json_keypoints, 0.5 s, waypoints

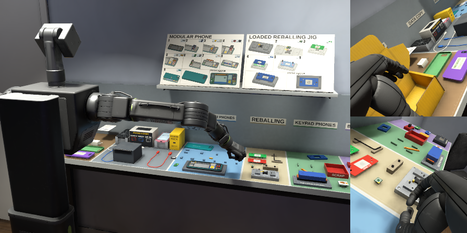R 460 -644 76, 37 4 -93, 11 -99 0, 5, tips 15 26 90, 16 50 91, 5 36 57, -9 34 51, -18 34 46. L 386 421 171, 15 -30 -94, -81 51 -29, 81, tips 13 10 103, 18 -89 104, 3 -89 105, -11 -90 102, -24 -88 86. Base. Camera -952 -750 667, 93 27 -26, 28 -96 0
{"right": {"points": [415.0, -648.9, 187.0, 458.3, -631.7, 75.7, 460.9, -656.2, 75.7], "thumb": [14.9, 25.9, 90.1], "index": [15.5, 49.6, 91.3], "middle": [5.4, 36.5, 57.1], "ring": [-8.7, 34.4, 50.9], "little": [-18.0, 34.2, 46.0]}, "left": {"points": [368.5, 457.4, 284.3, 345.2, 446.6, 156.7, 427.0, 395.8, 185.7], "thumb": [12.6, 10.3, 103.3], "index": [17.7, -89.0, 104.3], "middle": [3.3, -89.5, 105.3], "ring": [-10.5, -90.1, 102.1], "little": [-23.6, -87.9, 85.7]}, "base": [0.0, 0.0, 0.000]}

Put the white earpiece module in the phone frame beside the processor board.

{"right": {"points": [415.0, -648.7, 187.3, 458.5, -633.5, 76.0, 460.8, -654.4, 76.0], "thumb": [15.2, 28.6, 89.3], "index": [16.2, 47.4, 90.6], "middle": [5.4, 36.5, 57.4], "ring": [-8.9, 34.6, 50.8], "little": [-17.7, 34.2, 46.0]}, "left": {"points": [368.5, 457.7, 284.0, 345.2, 446.7, 156.5, 427.0, 395.9, 185.6]}, "base": [6.6, -58.2, 0.002]}
